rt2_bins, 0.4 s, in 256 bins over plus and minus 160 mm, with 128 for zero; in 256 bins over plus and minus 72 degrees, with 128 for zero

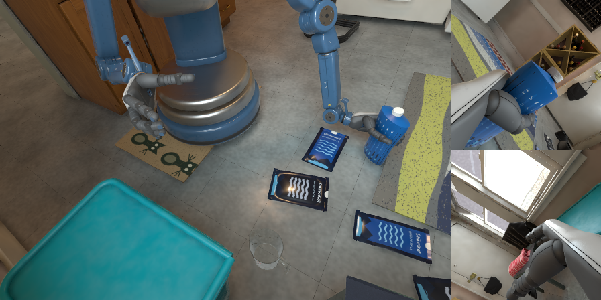R 662 31 652, 44 89 11, 90 -44 0, 136, tips 21 -15 175, 30 148 177, 6 149 178, -18 149 173, -40 147 146. L 510 811 174, 97 23 0, 23 -97 0, 29, tips 22 -41 175, 30 -92 177, 6 -91 177, -17 -92 172, -39 -102 155. Camera 1134 203 1009, -62 -9 -78, 3 99 -14

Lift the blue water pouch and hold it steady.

0 125 135 121 117 132 129 45 128 139 128 128 117 128 128 116 128 128 116 128 129 120 132 127 118 175 128 128 127 227 128 128 128 128 128 128 128 128 128 127 129 128 128 129 128
